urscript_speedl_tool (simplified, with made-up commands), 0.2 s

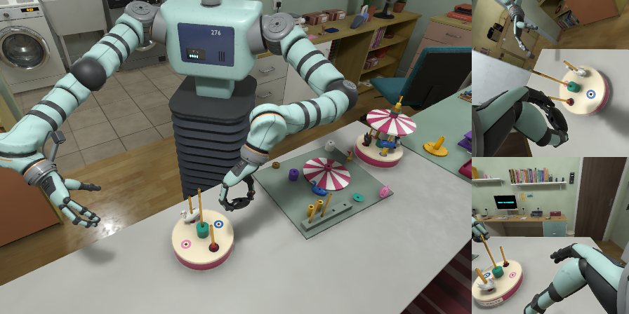R -312 511 420, 68 70 23, 30 2 -95, 81, tips 13 -10 103, 18 89 104, 3 90 105. L 24 526 448, 21 96 -17, 90 -12 43, 44, tips 13 -11 105, 20 -68 105, 5 -67 105. Base. Camera 711, 2 65 76, 100 -2 0

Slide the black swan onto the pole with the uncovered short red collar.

right: speedl(in_tool([-0.002, 0.001, -0.001, 0.00, 0.00, 0.00]), a=5)
right: rq_move(0)
right: set_thumb([0.000, 0.000, 0.000])
right: set_index([0.000, 0.000, 0.000])
right: set_middle([0.000, 0.000, 0.000])
left: speedl(in_tool([-0.028, -0.227, -0.023, -0.20, 0.09, -0.60]), a=5)
left: rq_move(163)
left: set_thumb([0.000, 0.000, 0.000])
left: set_index([0.000, 0.000, 0.000])
left: set_middle([0.000, 0.000, 0.000])
set_base([0.000, 0.000, 0.00])
